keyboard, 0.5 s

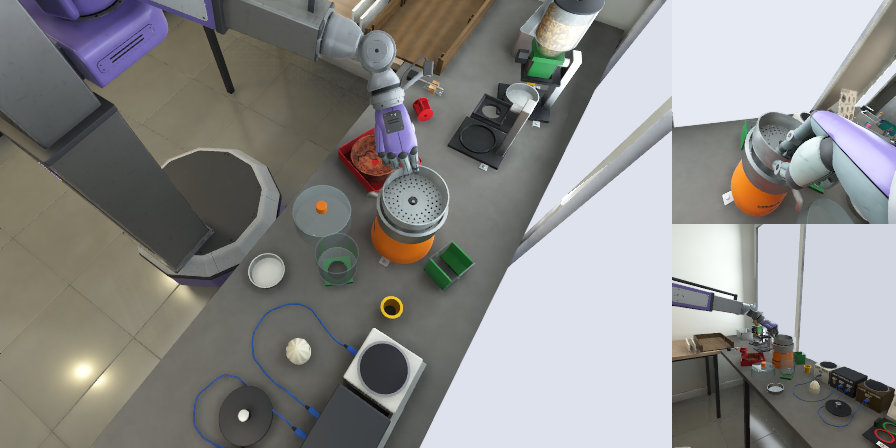R 144 647 446, 28 95 -13, 6 -16 -99, 0, tips 15 41 122, 24 55 121, 7 53 123, -7 29 64, -16 31 56. Base. Camera 849, -1 90 44, 100 2 0

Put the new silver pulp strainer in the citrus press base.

> f18 s1 k1 thumb 2 0 0 ring -1 0 -1
